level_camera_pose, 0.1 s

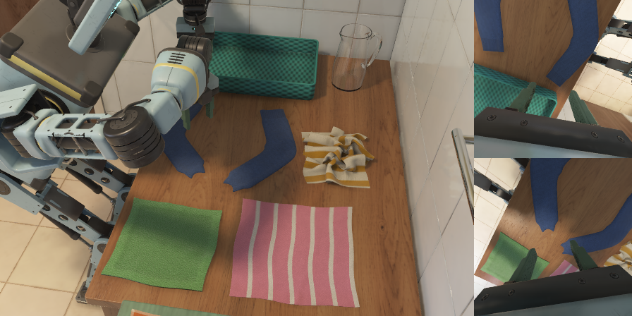R -102 827 1002, -1 100 0, 76 1 65, 65. L -120 814 1293, 0 100 0, -100 0 1, 65. Base. Camera 1021, 0 70 72, 100 0 0
R474707501499600500576501565065 L470704573500600500400500501065 B500500500

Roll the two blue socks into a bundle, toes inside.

R473714505499600500585501553060 L469713576500600500404500527060
